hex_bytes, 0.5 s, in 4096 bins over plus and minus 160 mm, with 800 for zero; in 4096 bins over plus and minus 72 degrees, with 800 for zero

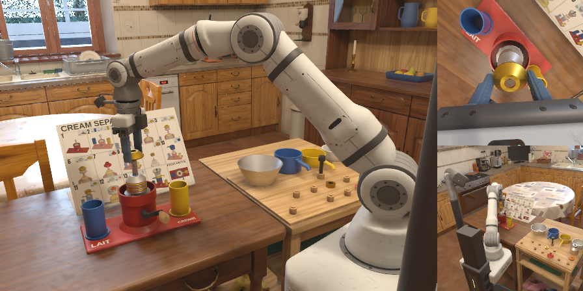R -247 352 936, 0 100 0, 23 0 97, 56. Base. Camera 582, -1 33 94, 100 3 0

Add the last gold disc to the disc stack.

7FD7EC8C98008008008E7800800800
